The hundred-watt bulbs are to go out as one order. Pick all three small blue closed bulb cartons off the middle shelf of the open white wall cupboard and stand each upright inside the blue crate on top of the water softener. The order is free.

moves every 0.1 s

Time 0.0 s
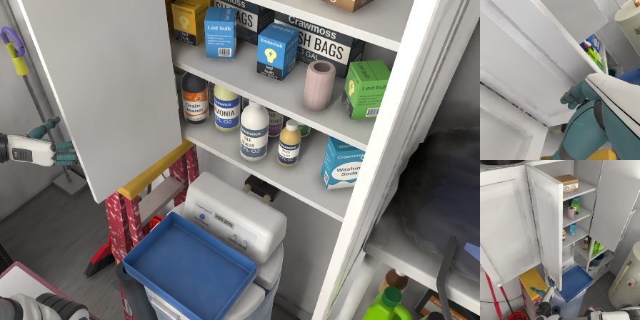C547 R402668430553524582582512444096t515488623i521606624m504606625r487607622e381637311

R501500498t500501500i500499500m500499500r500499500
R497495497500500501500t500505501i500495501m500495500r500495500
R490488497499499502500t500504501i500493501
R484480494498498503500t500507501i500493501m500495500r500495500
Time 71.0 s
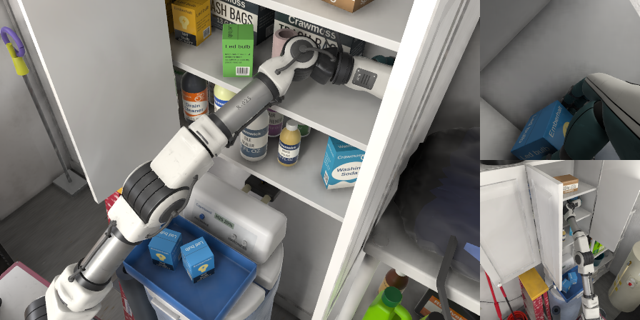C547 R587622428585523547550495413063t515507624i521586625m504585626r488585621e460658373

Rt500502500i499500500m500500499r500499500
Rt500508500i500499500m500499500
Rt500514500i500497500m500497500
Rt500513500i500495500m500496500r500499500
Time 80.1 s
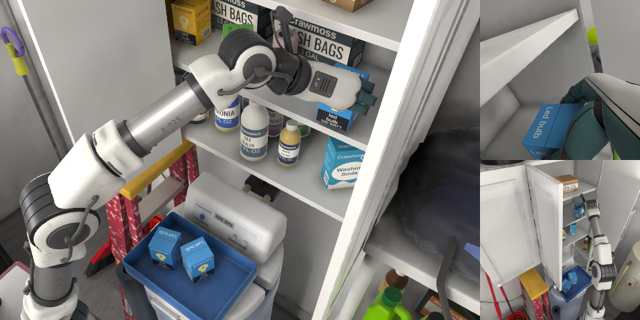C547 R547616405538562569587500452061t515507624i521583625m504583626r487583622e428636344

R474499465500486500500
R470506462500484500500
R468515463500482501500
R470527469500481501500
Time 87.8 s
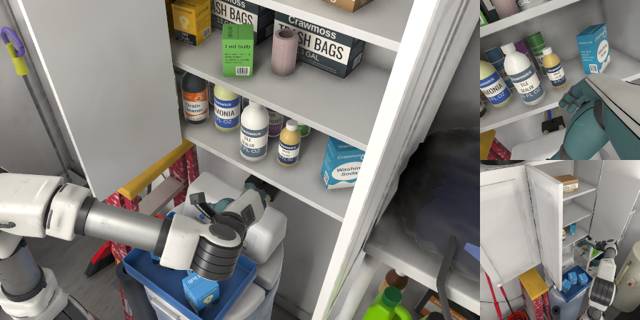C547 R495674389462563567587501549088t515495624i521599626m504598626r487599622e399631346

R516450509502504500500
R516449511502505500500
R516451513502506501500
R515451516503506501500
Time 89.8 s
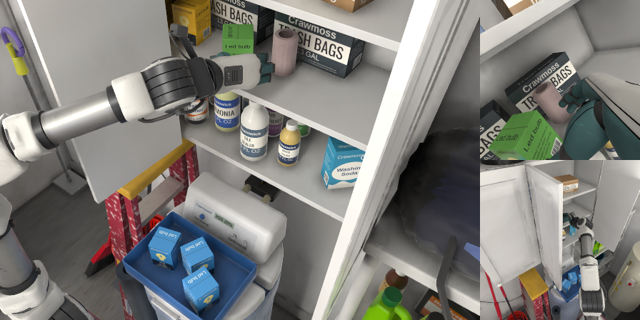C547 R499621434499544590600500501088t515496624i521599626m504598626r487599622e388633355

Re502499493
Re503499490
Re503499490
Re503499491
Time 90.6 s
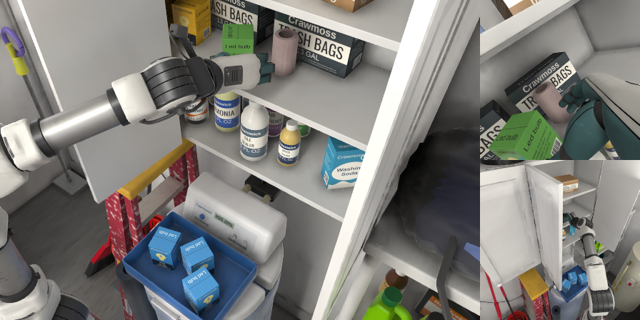C547 R499621434499544590600500501088t515496624i521599626m504598626r487599622e390632347

Re504499495
hold
hold
hold
hold
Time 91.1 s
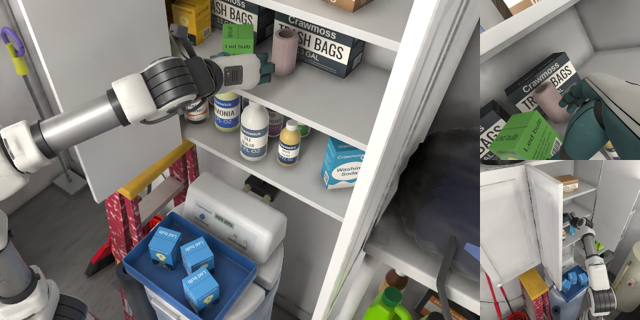C547 R499621434499544590600500501088t515496624i521599626m504598626r487599622e391632346

R498502505500504500500
R495502513500507500500
R494502519500510500500
R497503520500511500500
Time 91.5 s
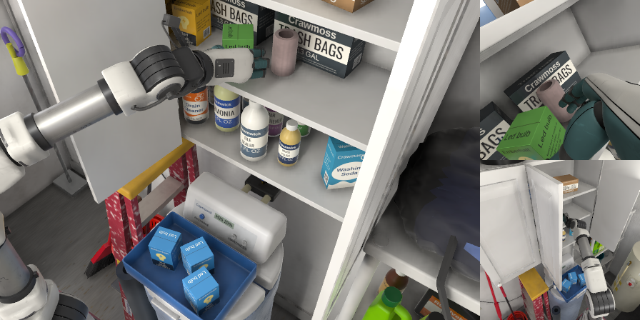C547 R498621441509544589600500490088t515496624i521599626m504598626r487599622e388632347

R500503519500509500500
R502503516500505500500
R503503511
R502502507
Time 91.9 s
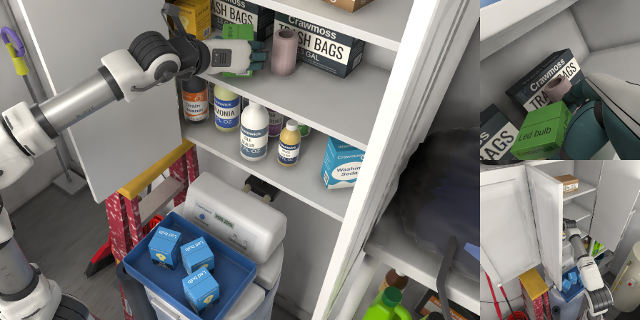C547 R499622449515544588599500484088t515496624i521599626m504598626r487599622e391632349

R500502502
hold
hold
hold
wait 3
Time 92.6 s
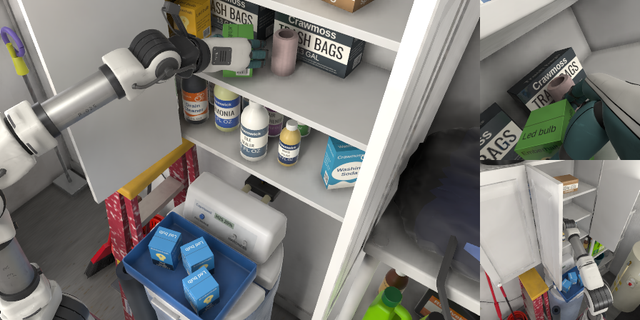C547 R499622450515544588599500484088t515496624i521599626m504598626r487599622e392632349

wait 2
Rt500505500i500497500m500496500r500496500
hold
Ri500497500m500496500r500495500
Rt500504500i500497500m500496500r500495500
Rt500504500i500497500m500496500r500495500
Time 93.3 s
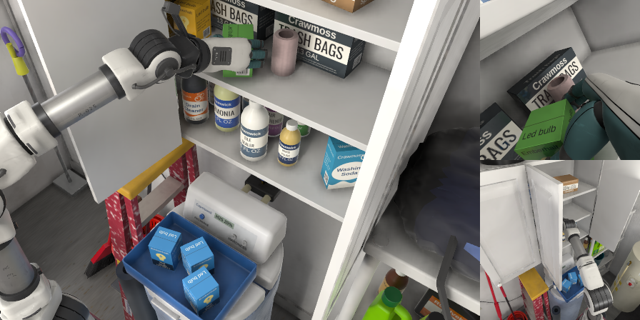C547 R499622450515544588599500484078t515501625i521595626m504593626r487593622e392632349

Rt500504500i500497500m500495500r500495500
Rt500504500i500497500m500495500r500495500
Rt500504500m500495500r500495500
Rt500504500i500497500m500495500r500495500
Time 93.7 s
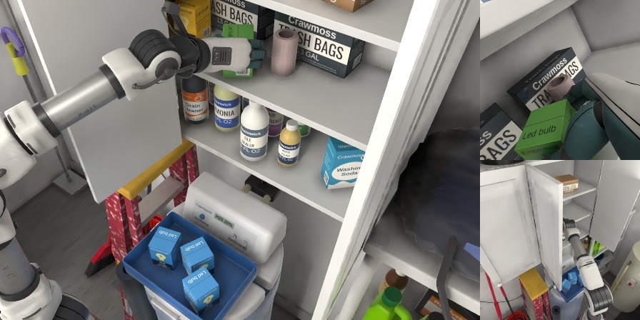C547 R499622450515544588599500484068t515505625i521591626m504587626r487587622e392632349

Rt500499500m500495500r500501500
Ri500497500m500499500r500501500
Ri500497500
hold
Ri500497500
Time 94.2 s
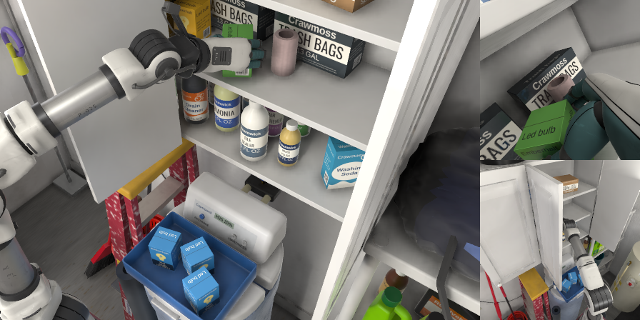C547 R499622450515544588599500484067t515504624i521586626m504585626r487587622e392632349

Ri500497500
Ri500497500
Ri500497500
Ri500496500
hold
Rt500504500i500500499m500499499
Rt500509500i500499499m500497499r500499500
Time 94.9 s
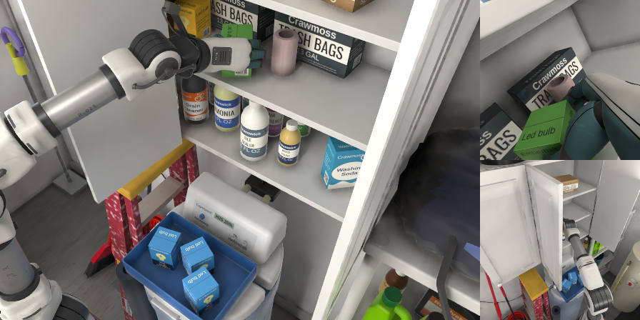C547 R499622450514544588599500484064t515504624i521583625m504584625r487587622e392632349

Rt500514500i500496499m500496499
Rt500511500i500494500
Rt500512500i500492500m500494500r500498500
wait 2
R501498492
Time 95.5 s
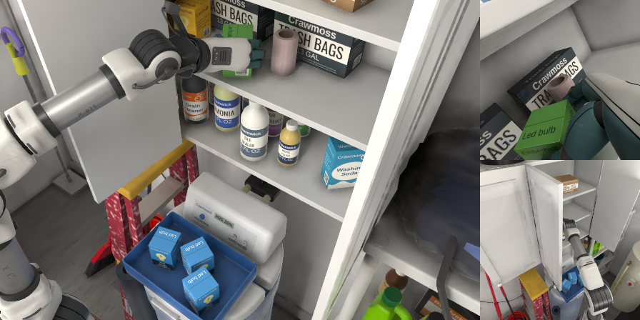C547 R499622450514544588599500484061t515506625i521582625m504583625r487586622e392632349

R502494489
R505495481
R510498472
R517500465
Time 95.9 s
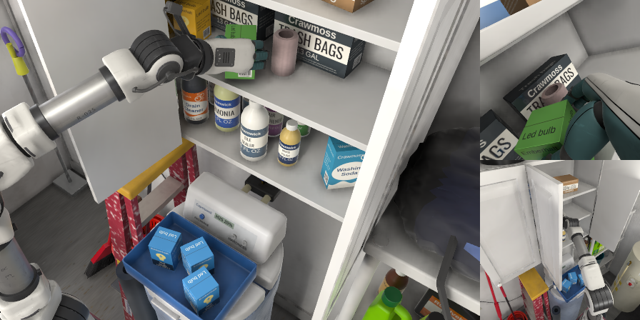C547 R501619444515544588599500484061t515506625i521582625m504583625r487586622e391632349

R525502462
R531502464
R536502466501499500500
R538502469
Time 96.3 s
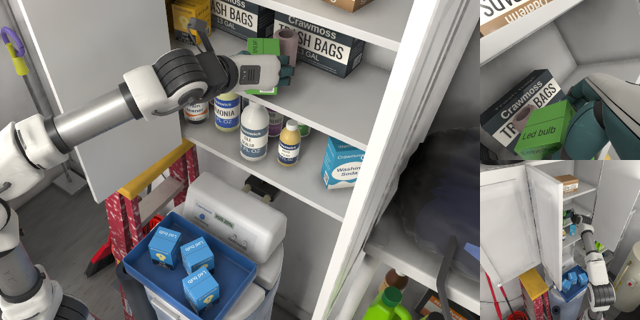C547 R514619430514544589599500485061t515506625i521582625m504583625r487586622e398631346

R539502472500499500500
R540501473
R542501475
R544501479
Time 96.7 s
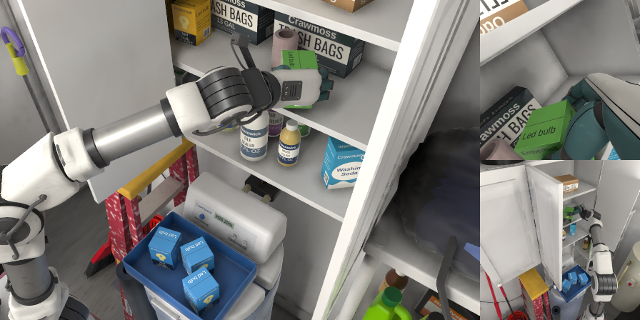C547 R531619420513544589599500486061t515506625i521582625m504583625r487586622e413632344

R544502484501499500500
R543502488
R541502491e548514499
R535501496500500500500
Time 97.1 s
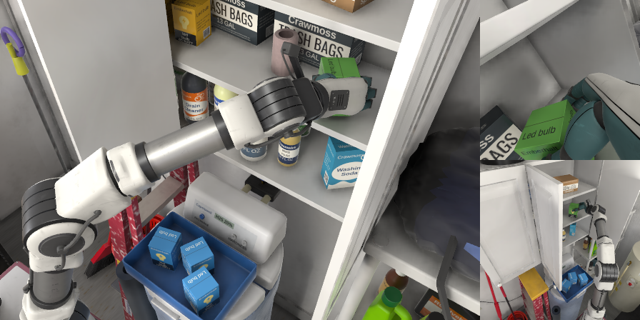C547 R549620415512544589599500487061t515506625i521582625m504583625r487586622e432637341

R530501497
R523502501
R517503500500500500500t501512500r500499500
R510506498
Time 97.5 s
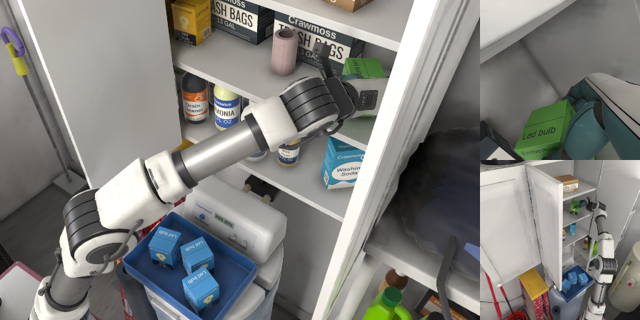C547 R560620416511545589599500487061t515506625i521582625m504583625r487586622e445643343

R503507497
R500505497
hold
hold
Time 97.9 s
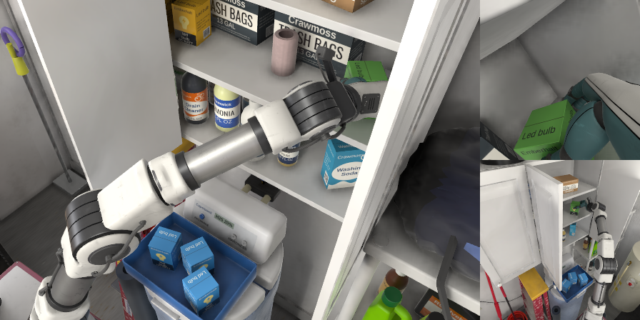C547 R561622416512544589599500487061t516506625i521582625m504583626r487585622e445643342

hold
hold
R500502498
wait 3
Rt500506500i500497500m500498500
Rt499500500i500500501m500499500
Rt500498500i500502500m500502500r500502500
Rt500496500i500504500m500504500r500505500
R500502498t500490500i500514499m500513500r500511500
Rt500483498i500518500m500521500r500515500
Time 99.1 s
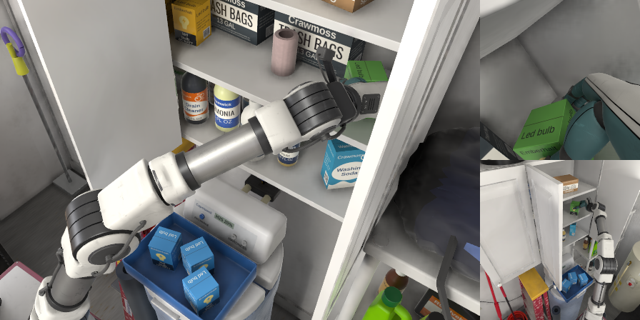C547 R561622416512545589599500487073t516500625i521588626m504589626r487591622e445642342

R500501497t500488499
Rm500509499r500509500
Ri500503499
Rr500503500
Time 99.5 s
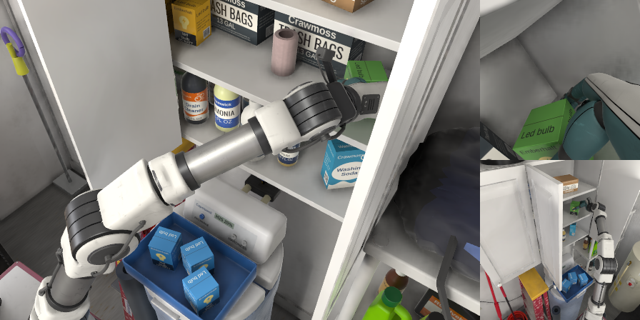C547 R561622416512544589599500487096t516489623i521603625m504606625r487606622e445642342

Rt499500500
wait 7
R499500493500502500500
R497499489500504500500
R494499484500507500500
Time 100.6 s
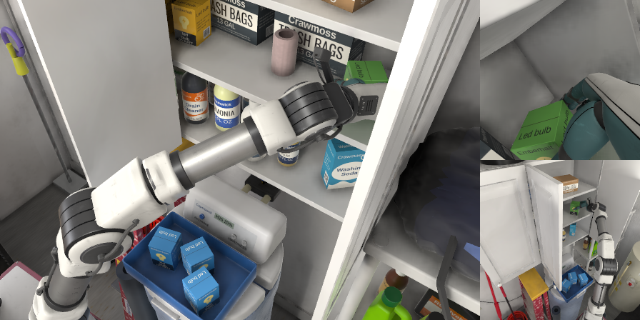C547 R560622413515545588599500483096t515489623i521603625m504606625r487606622e443641342

R492500482500509500500
R488500479500511500500
R485501477500512500500
R476501475501512500500
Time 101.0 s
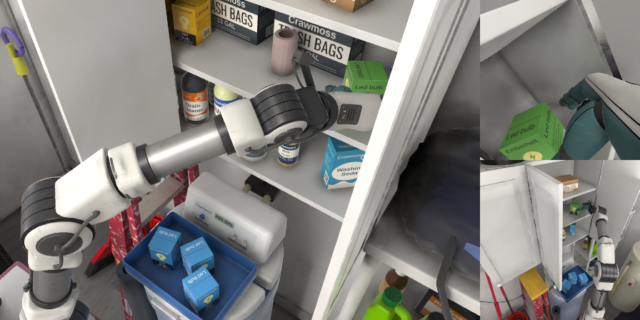C547 R555621405530544585594500467096t515489623i521603625m504606625r487606622e429636342

R468501479502509500500
R461502494502505500500
R458503511502501500500
R459504524501498499500
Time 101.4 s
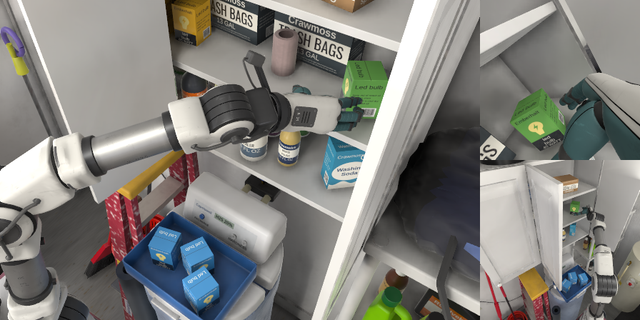C547 R538621406535541584592500461096t515489623i521603625m504606625r487606622e408632344

R464504527501498500500
R470504531501498500500
R476504532501497500500
R482505531
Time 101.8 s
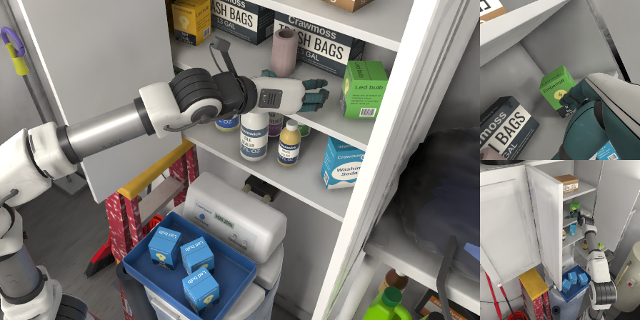C547 R525622421533539586593500464096t515489623i521603625m504606625r487606622e399631345

R486504529501498500500
R490503525
R492504523501499500500
R495504519
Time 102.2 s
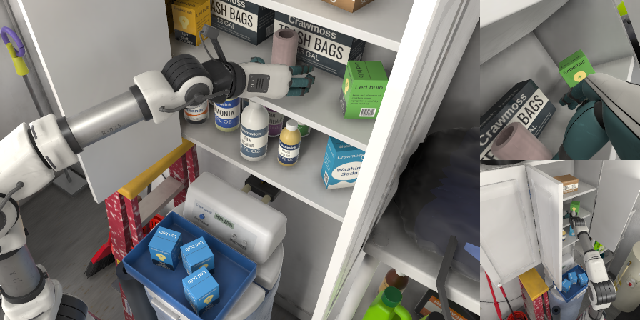C547 R520623433532538587594500466096t515489623i521603625m504606625r487606622e399631346

R497503515501499500500
R499502506
hold
R500501496
hold
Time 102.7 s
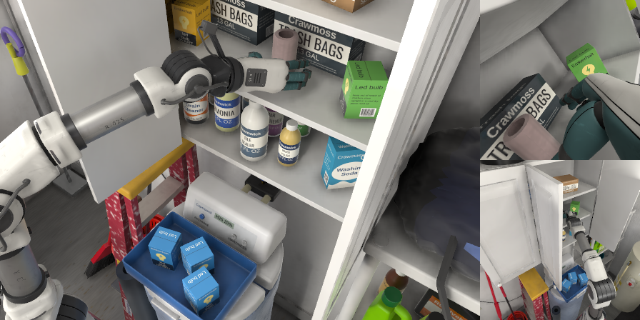C547 R520623438531538587594500466096t515489623i521603625m504606625r487606622e401631347

R501502497t500509501i500496500m500494500r500495500
R504503504i500491500m500489500r500489500
R508504513t500508501m500494500
R510505518t500504500i500500498m500495500r500496500
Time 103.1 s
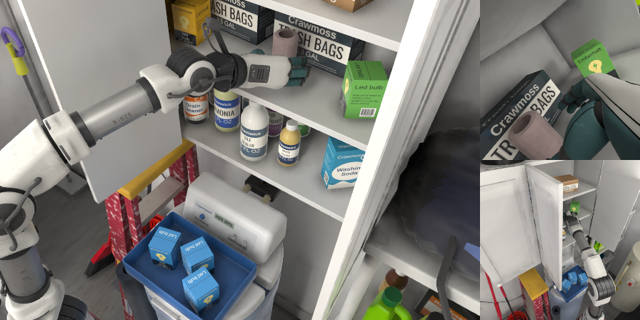C547 R522624443531538587594500466082t515498624i521594626m504597625r487595622e405632347

R509505519i500504499m500499500r500499500
R507504516t500507500i500500501m500497500
R505503512t500500501i500498500
R503503505t500499500m500499500
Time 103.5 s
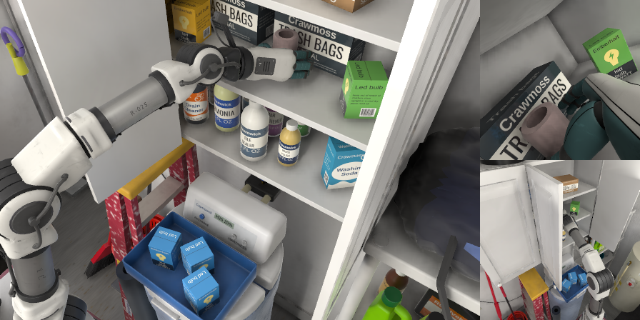C547 R525626451531538587594500466078t515501625i521595626m504594625r487595622e413633349

hold
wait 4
R501500496
R501500495
R501500495
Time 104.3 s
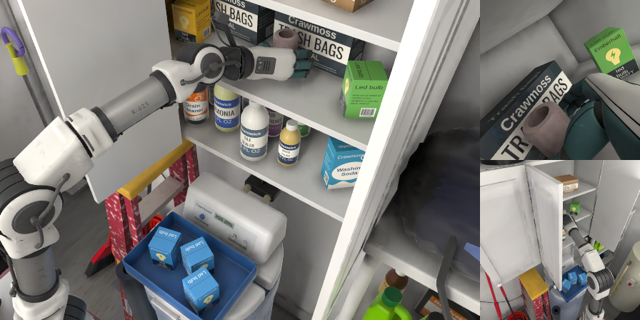C547 R525626451531538587594500466080t515500624i521594625m504594625r487595622e414633349

hold
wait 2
Rt500506500i500494500m500495500r500496500
hold
Rt500506500i500494500m500495500r500496500
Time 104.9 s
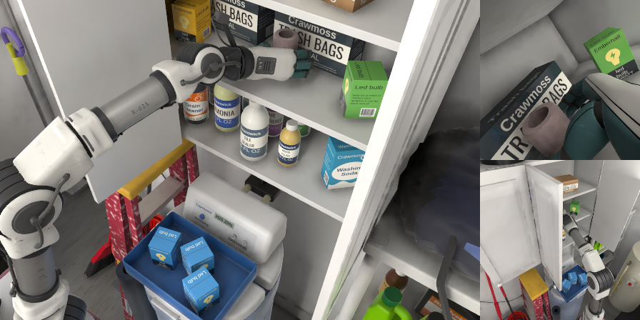C547 R525626451531538587594500466071t515504624i521590625m504591625r487592622e414633349

Rt500505500i500494500m500495500r500496500
Rt500505500i500494500m500495500r500496500
Rt500505500i500494500m500495500r500496500
Rt500505500i500495500m500495500r500496500
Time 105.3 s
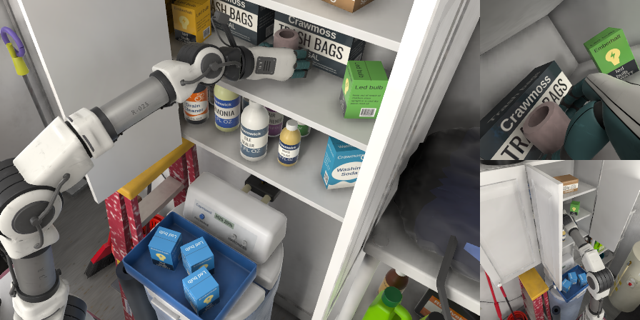C547 R525626451531538587594500466059t515509624i521583625m504585625r487588622e414633349

Rt500505500i500495500m500495500r500495500
Rt500504500i500495500m500495500r500496500
Rt500504500i500495500m500495500r500495500
Rt500499500i500501500m500495500r500495500
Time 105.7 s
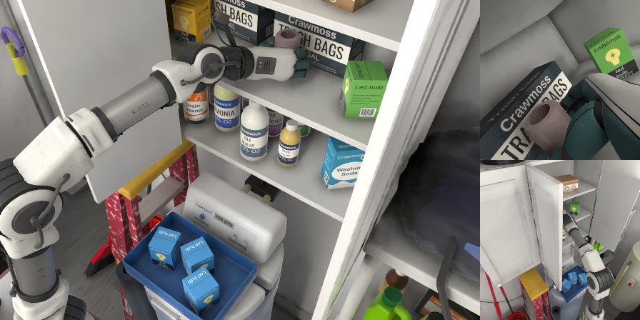C547 R525626451531538587594500466051t515513624i521578625m504579625r487582622e414633349

Rt500502500i500499500m499500500r500492500
Rt500507500i500497500
Rt501512499i500494500m500499500
Rm501498499
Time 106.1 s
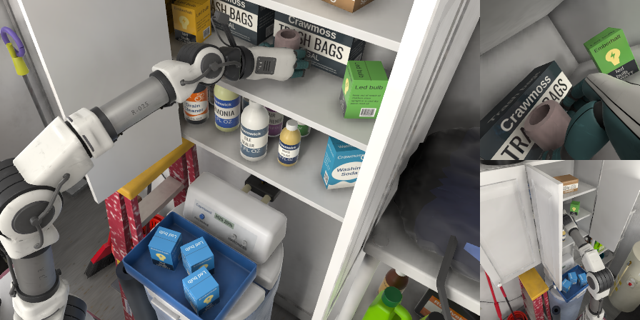C547 R525626451531538587594500466050t515514625i521578625m503579625r487576622e414633349

Rt500511499i500493499m501496499r500497499
hold
hold
R501497494r500499500
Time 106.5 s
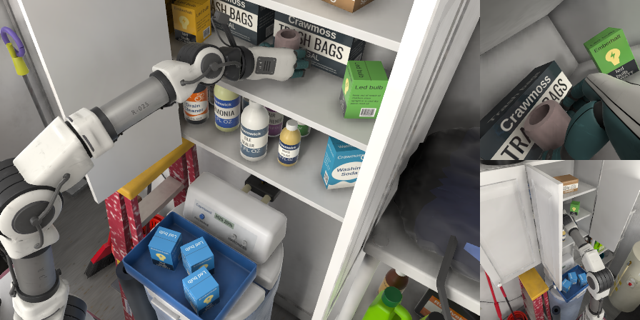C547 R525626451531538587594500466049t515514625i521577625m504578625r487575622e414633349

R501494490500501500500
R503495481500503500500
R505498472500504500500
R507500464500506500500
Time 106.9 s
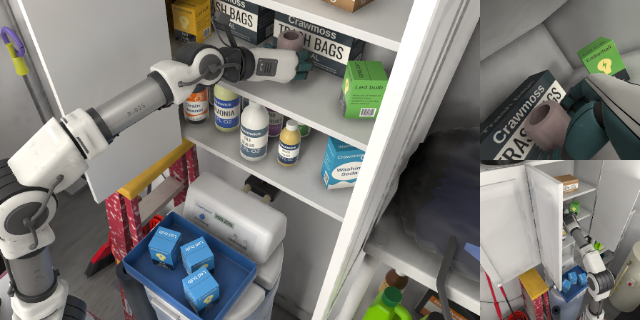C547 R526624445535538586593500463049t515514625i521577625m504579625r487575622e411632348

R510500461500508500500
R512500462500509501500
R514501464500509501500
R515501469500508500500
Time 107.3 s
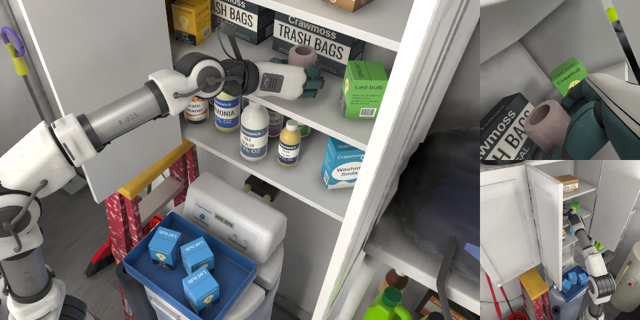C547 R532624430545538581587500451049t515514625i521577625m504579625r487575622e407632347

R515501474500507500500
R513502479500506501500
R511504484500504501500
R506505490500502500500
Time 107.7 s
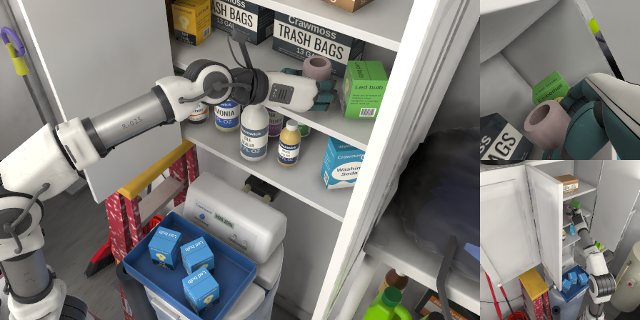C547 R537624422552538577583501444049t515514625i521577625m504579625r487575622e408632347

R502507494
hold
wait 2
Rt500508499i499496500m500498500
Rt500503500i500498500m500499500r500499500
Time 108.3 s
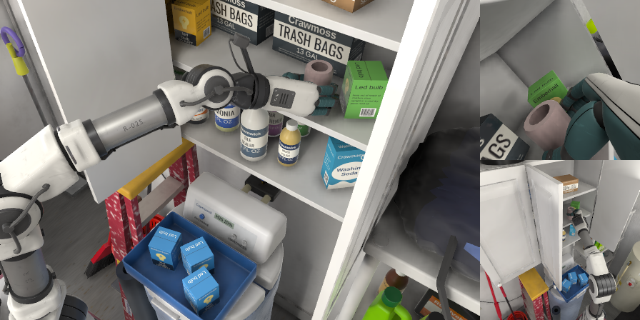C547 R538626421552538577583500443050t515513625i521578625m504579625r487575622e408632346

Rt500499500i500501500m500501500r500501500
Rt500497500i500503500m500503500r500504500
Rt500495500i500505500m500505500r500506500
Rt500489500i500512500m500510500r500515500
Rt500492500i500510500r500512500
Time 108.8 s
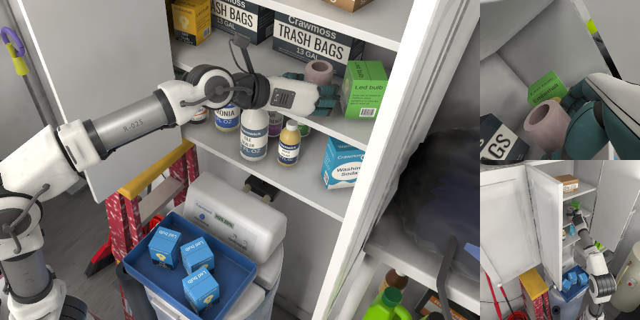C547 R538626421552538576582500443062t515507625i521584626m504584625r487583622e408632346

Rt500496500
Rm500502500
hold
hold
R497500492
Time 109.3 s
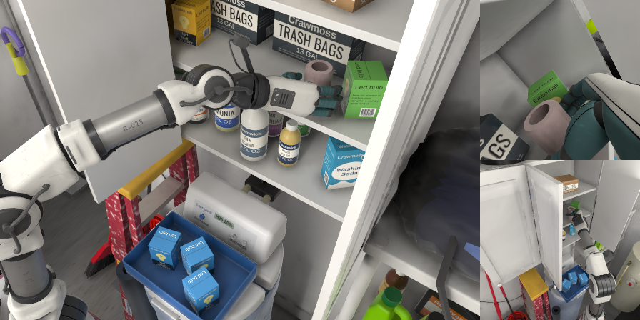C547 R538626421552538577583500444072t515503625i521590626m504590625r487591622e408632346

R494499486
R489497481
R486496477499500501500
R484494473497500502500
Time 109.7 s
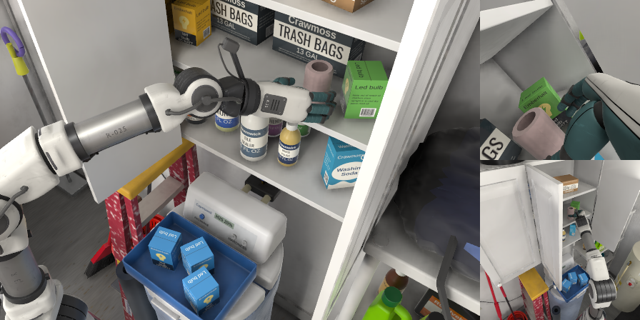C547 R533624414552539576582500443072t515503625i521590626m504590625r487591622e401631346

R483493471496500503500e480500503
R482492470496500503500
R482493470496500503500
R484495474496499503500
